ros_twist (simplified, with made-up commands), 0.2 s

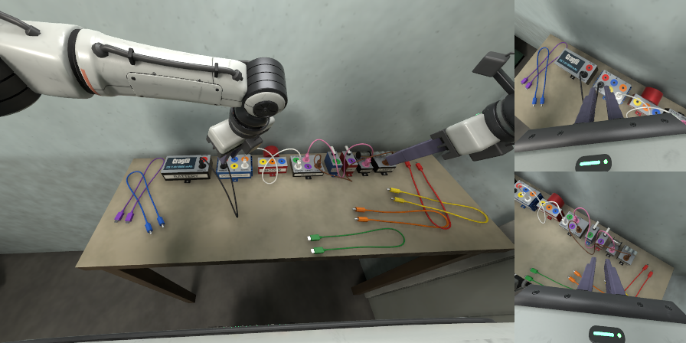R 440 -344 1026, 44 18 -88, 39 -92 1, 21. L 501 61 987, 37 33 -87, 64 -77 -1, 21. Base. Head -2 50. Camera 147 -3 1338, 65 -3 -76, -4 -100 0

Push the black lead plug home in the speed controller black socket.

right_twist: {linear: {x: -0.084, y: 0.135, z: 0.032}, angular: {x: 0.00, y: 0.02, z: -1.03}}
right_gripper: {position: 0.021}
left_twist: {linear: {x: 0.004, y: 0.001, z: -0.006}, angular: {x: 0.02, y: -0.02, z: 0.03}}
left_gripper: {position: 0.021}
cmd_vel: {linear: {x: 0.000, y: 0.000}, angular: {z: 0.00}}
head: {pan: 0.00, tilt: 0.00}
